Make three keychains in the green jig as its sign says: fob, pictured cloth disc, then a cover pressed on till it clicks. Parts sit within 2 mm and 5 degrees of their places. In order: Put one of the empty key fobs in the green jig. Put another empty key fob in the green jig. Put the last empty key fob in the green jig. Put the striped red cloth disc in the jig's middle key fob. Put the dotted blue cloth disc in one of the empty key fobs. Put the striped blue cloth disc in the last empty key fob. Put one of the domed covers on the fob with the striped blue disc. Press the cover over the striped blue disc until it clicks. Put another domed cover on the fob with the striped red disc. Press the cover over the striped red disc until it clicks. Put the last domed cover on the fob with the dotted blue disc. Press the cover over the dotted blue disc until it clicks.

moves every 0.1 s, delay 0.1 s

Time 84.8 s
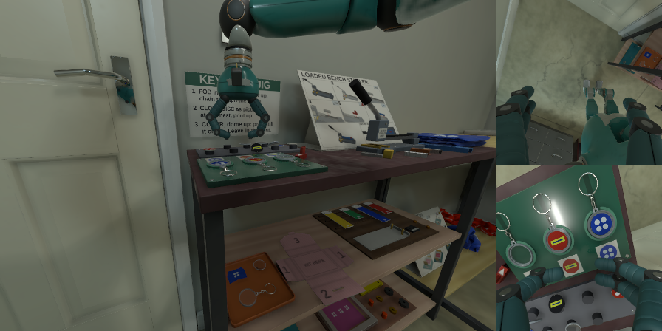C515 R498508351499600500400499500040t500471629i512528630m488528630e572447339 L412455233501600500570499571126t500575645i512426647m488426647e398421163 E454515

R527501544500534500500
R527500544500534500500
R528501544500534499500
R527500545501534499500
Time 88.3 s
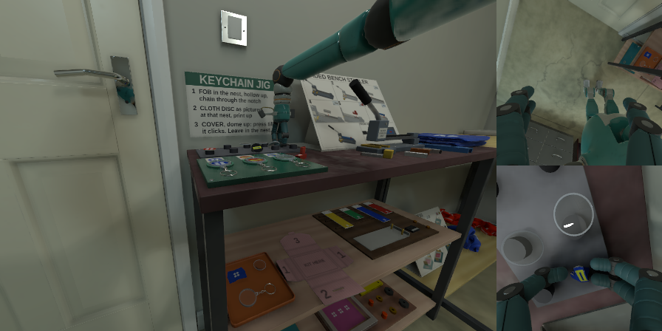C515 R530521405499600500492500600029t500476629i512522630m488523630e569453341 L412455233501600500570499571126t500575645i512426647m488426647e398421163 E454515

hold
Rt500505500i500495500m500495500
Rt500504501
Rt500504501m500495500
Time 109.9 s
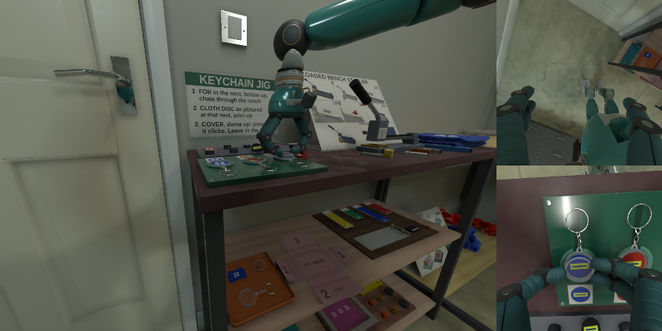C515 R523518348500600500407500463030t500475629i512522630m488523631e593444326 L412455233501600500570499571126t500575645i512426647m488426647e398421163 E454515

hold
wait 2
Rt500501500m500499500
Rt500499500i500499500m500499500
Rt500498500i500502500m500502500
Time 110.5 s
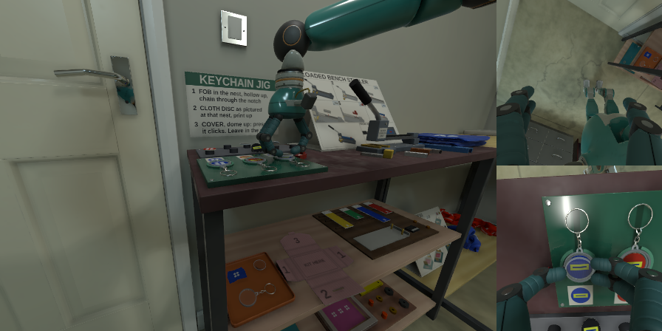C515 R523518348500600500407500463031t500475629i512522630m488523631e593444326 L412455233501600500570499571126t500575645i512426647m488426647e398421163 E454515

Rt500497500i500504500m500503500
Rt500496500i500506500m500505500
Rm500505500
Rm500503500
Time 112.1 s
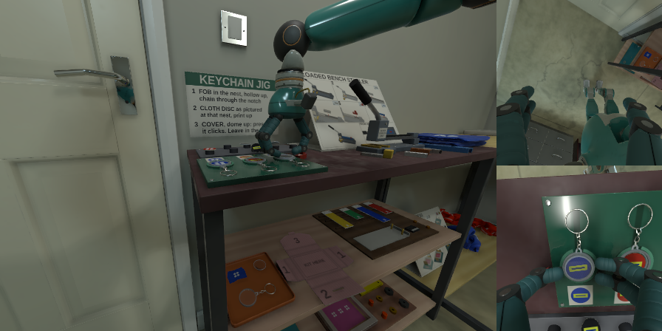C515 R523518348500600500407500463039t500471629i512528630m488528631e593444326 L412455233501600500570499571126t500575645i512426647m488426647e398421163 E454515

Rt500503499i500497499m500497499
Rt500508497i500493498m500494497
Rt500499500i500499500m500499500
Rt500503499i500496499m500496499
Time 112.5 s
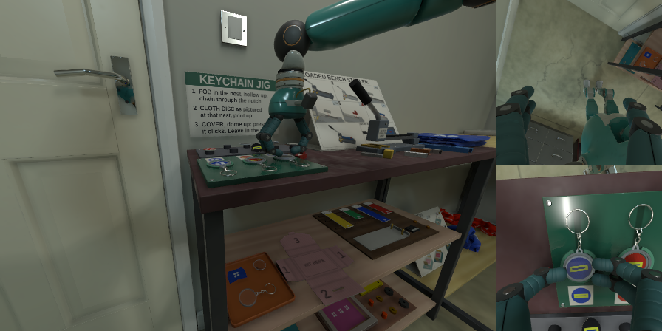C515 R524518348500600500407500463028t500477627i512523629m488522629e593444326 L412455233501600500570499571126t500575645i512426647m488426647e398421163 E454515

Rt500498502i500501502m500502502
hold
Rm500502501
Ri500501500
hold
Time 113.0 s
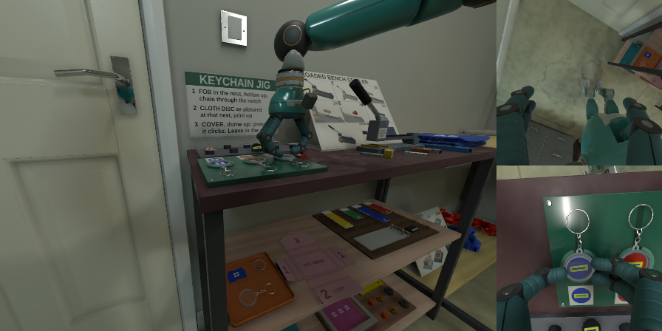C515 R524518348500600500407500463030t500476629i512523631m488523631e593444326 L412455233501600500570499571126t500575645i512426647m488426647e398421163 E454515

hold
hold
R500499500
R500497500
R500496500
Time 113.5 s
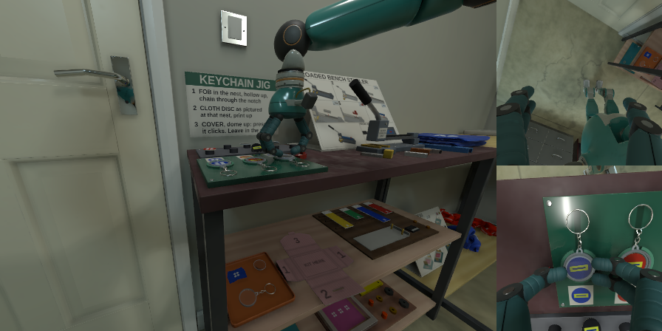C515 R524518348500600500407500463031t500476629i512524631m488523631e593444326 L412455233501600500570499571126t500575645i512426647m488426647e398421163 E454515

R500495500
R500496500
hold
R500499500
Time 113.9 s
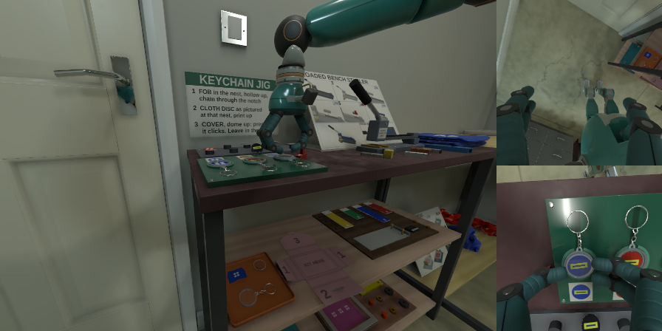C515 R524516348500600500407500463031t500476629i512524631m488523631e594444326 L412455233501600500570499571126t500575645i512426647m488426647e398421163 E454515

hold
hold
hold
R500503500t500496500i500504500m500504500
R500505500
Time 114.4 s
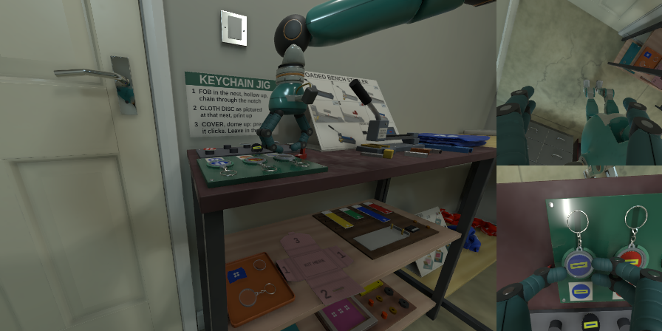C515 R524516348499600500407500463031t500476629i512524631m488524631e594444326 L412455233501600500570499571126t500575645i512426647m488426647e398421163 E454515

R499505500
R499504500
R500503500
hold
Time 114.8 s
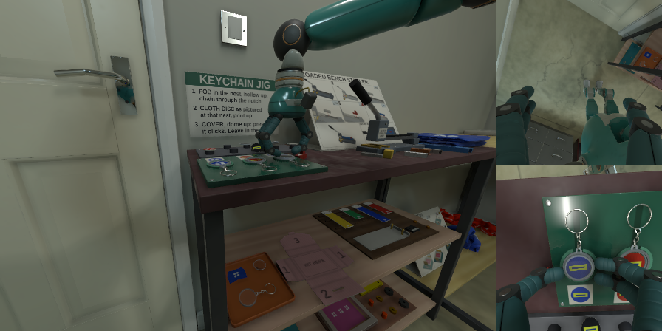C515 R523518348500600500407500463038t500472629i512527631m488527631e593444326 L412455233501600500570499571126t500575645i512426647m488426647e398421163 E454515

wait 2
Rt500507500i500495500m500495500
hold
Ri500495500m500495500
Rt500499500i500499500m500499500
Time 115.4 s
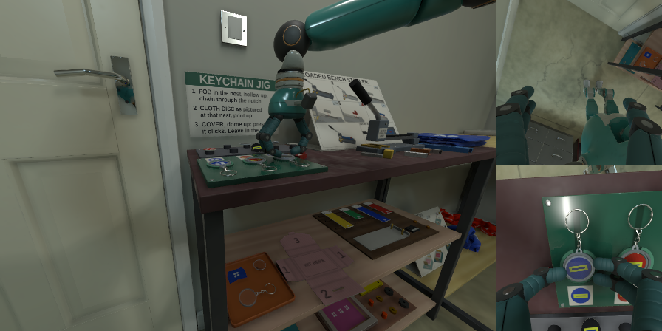C515 R523518348500600500407500463031t500477629i512524631m488524631e593444326 L412455233501600500570499571126t500575645i512426647m488426647e398421163 E454515

Rt500502498i500496498m500496498
Rt500507496i500493497m500493497
Rt500510495i500491496m500491496
Rt500499502i500500502m500501502
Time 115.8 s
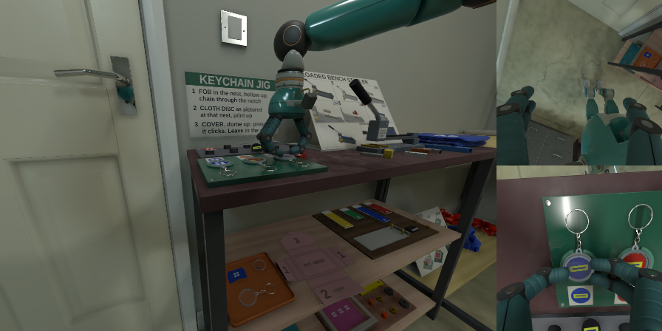C515 R523518348500600500407500463023t500480628i512520629m488520629e593444326 L412455233501600500570499571126t500575645i512426647m488426647e398421163 E454515

hold
Rm500504503
Rt500497501
Ri500502500m500501500
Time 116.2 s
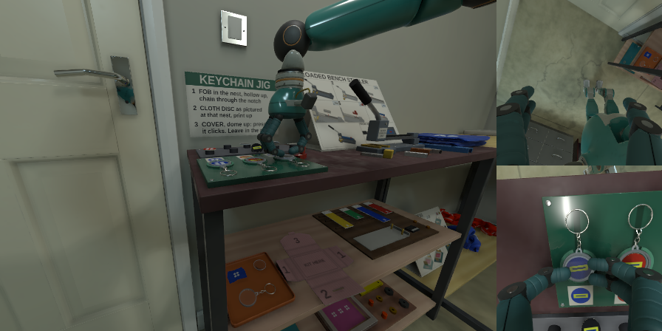C515 R523518348500600500407500463022t500480629i512519631m488520631e593444326 L412455233501600500570499571126t500575645i512426647m488426647e398421163 E454515

R500499500i500501500
R500498500
R500496500
R500495500
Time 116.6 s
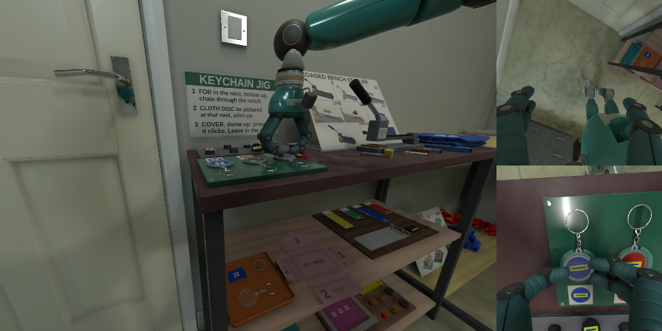C515 R523518348500600500407500463024t500479629i512520631m488520631e593444326 L412455233501600500570499571126t500575645i512426647m488426647e398421163 E454515

R500496500
R500498500
hold
hold
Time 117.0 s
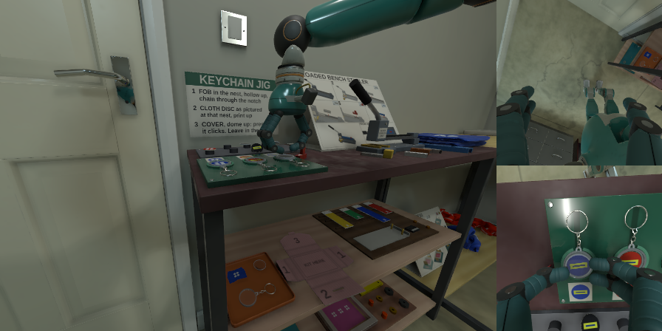C515 R523516348500600500407500463025t500479629i512520631m488521631e593444326 L412455233501600500570499571126t500575645i512426647m488426647e398421163 E454515

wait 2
Rt500492500i500508500m500508500
hold
Rt500493501
Rt500497500
hold
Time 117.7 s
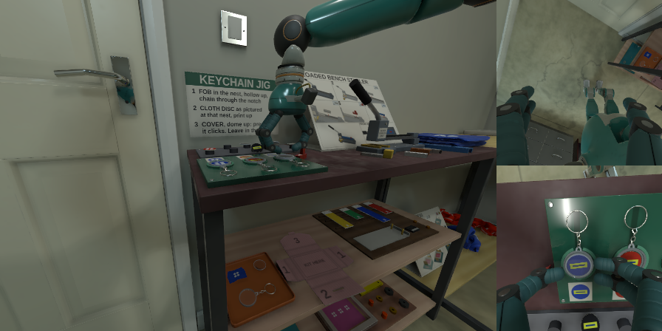C515 R523516348500600500407500463039t500471629i512527631m488527631e593444326 L412455233501600500570499571126t500575645i512426647m488426647e398421163 E454515

hold
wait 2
R498500499500500502500
R493499498499500504500
R489499496497500506500
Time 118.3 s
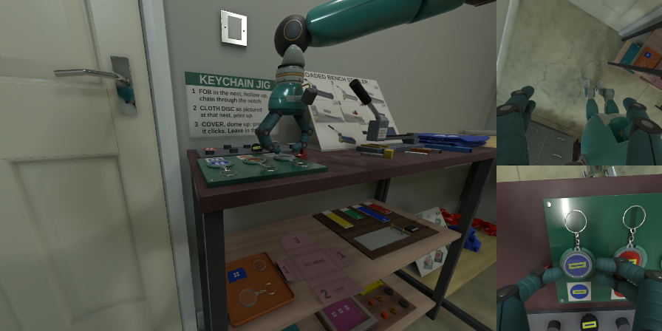C515 R523516348498600500407498463041t500470629i512528631m488528631e594444326 L412455233501600500570499571126t500575645i512426647m488426647e398421163 E454515

R485499494496500508500
R487501495497501508500
R493503497
R497505498499500502500
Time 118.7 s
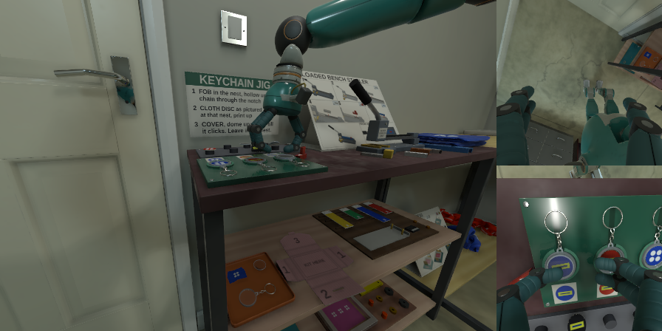C515 R517516346488599496408487464041t500470629i512528631m488528631e594444325 L412455233501600500570499571126t500575645i512426647m488426647e398421163 E454515

R499505499
R500504500
R500505500t500500501
R500506500
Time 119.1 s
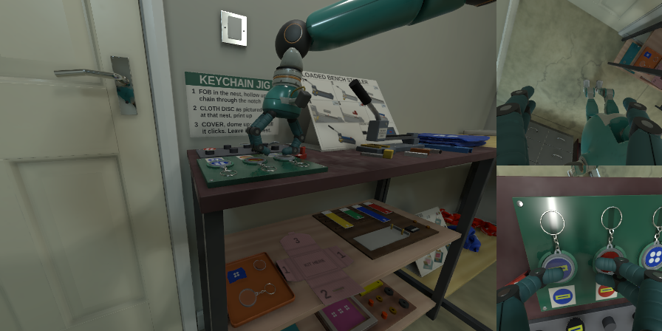C515 R517518346487599496408486463040t500471628i512528631m488528631e594444326 L412455233501600501570499571126t500575645i512426647m488426647e398421163 E454515

R500507500
R500508499t500499503
R500509499t500498504
R499510499
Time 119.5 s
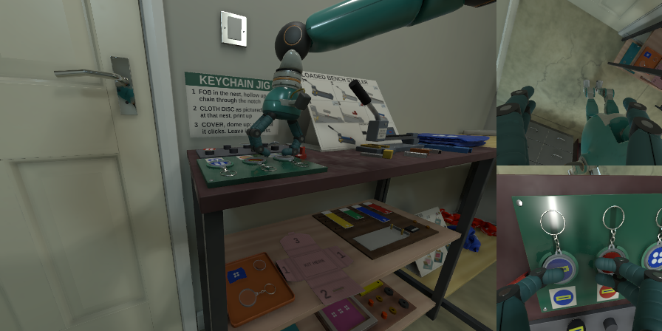C515 R517518346487599496408487464039t500472627i512528631m488528631e593444326 L412455233501600501570499571126t500575645i512426647m488426647e398421163 E454515

R499511499t500497506
R499511499t500496506
hold
Rt500495507
Rt500494508
hold
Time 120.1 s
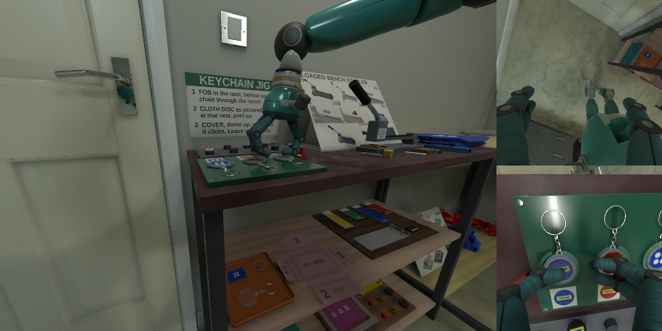C515 R517518346488599497408488464038t500473627i512528631m488528631e593444326 L412455233501600501570499571126t500575645i512426647m488426647e398421164 E454515

Rt500493509
R499512499
Rt500492509
hold
Rt500491509
hold
R499511499t500489508i500501500m500501500
R499508499t500488508
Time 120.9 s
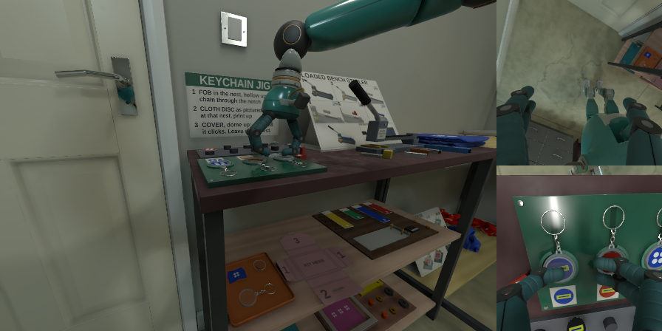C514 R513518345488599497408488463039t500472629i512528631m488528631e590444325 L409455231501600501570499571126t500575645i512426647m488426647e395421162 E454515

R499505499
R500501499i500501500
R502499500500500498500t500490505
R503497501503500491500
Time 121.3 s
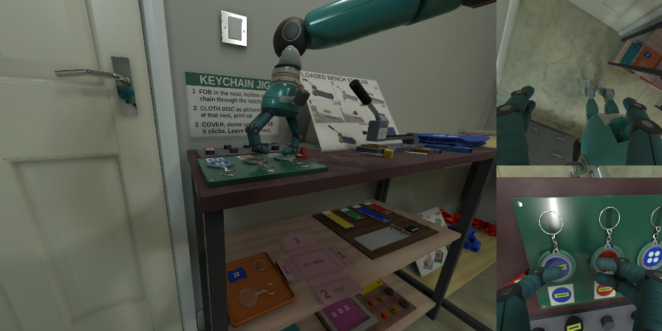C515 R516516346488599496408487463044t500467633i512529631m488529631e593444326 L412455233501600501570499571126t500575645i512426647m488426647e398421164 E454515

R508496503504500489500t500495501
R514497506t500502498
R516498506t500507495
R513499505500500500500t500507495
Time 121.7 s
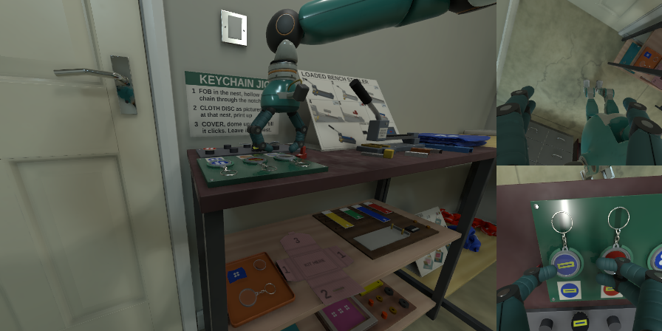C515 R520515347499600500407499463051t500461635i512529631m488529631e592445327 L412455233501600500570499571126t500575645i512426647m488426647e398421163 E454515

R507500503t500505496
hold
hold
R500501500
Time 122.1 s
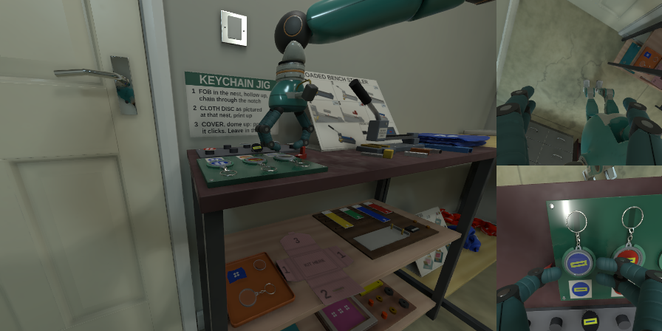C515 R523515348499600500407499463043t500469630i512529631m488529631e594443325 L412455233501600500570499571126t500575645i512426647m488426647e398421163 E454515

hold
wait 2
R500494500
R499488502
R494483511
